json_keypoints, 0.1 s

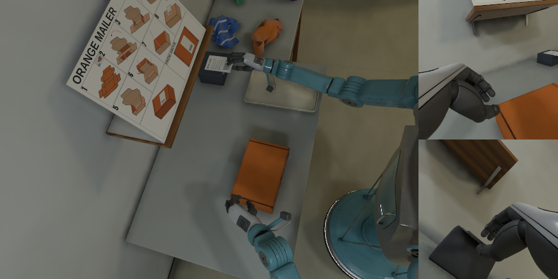R 764 -425 861, 91 0 -42, 42 0 91, 18, tips 15 30 124, 21 61 126, 4 65 125. L 570 139 938, 14 -59 -80, -97 7 -22, 17, tips 15 -31 124, 21 -63 125, 4 -63 125. Base. Camera 437 335 1906, 28 -35 -89, -94 -28 -18
{"right": {"points": [655.5, -425.4, 911.0, 756.5, -425.3, 843.4, 772.4, -425.3, 877.9], "thumb": [15.2, 30.1, 124.5], "index": [21.0, 61.2, 125.7], "middle": [4.2, 65.0, 125.0]}, "left": {"points": [553.8, 209.7, 1033.8, 552.1, 140.6, 933.9, 588.3, 138.1, 942.0], "thumb": [15.0, -30.6, 124.1], "index": [21.4, -63.0, 125.2], "middle": [4.1, -62.5, 125.0]}, "base": [0.0, 0.0, 0.000]}

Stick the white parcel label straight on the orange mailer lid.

{"right": {"points": [655.5, -425.5, 910.8, 758.2, -425.4, 846.9, 770.8, -425.3, 874.2], "thumb": [15.2, 34.1, 124.5], "index": [21.0, 55.2, 125.7], "middle": [4.2, 61.0, 125.0]}, "left": {"points": [553.8, 209.7, 1033.7, 552.1, 140.6, 933.8, 588.4, 138.1, 941.9], "thumb": [15.4, -31.1, 123.9], "index": [21.3, -63.1, 125.2], "middle": [4.3, -62.2, 124.9]}}
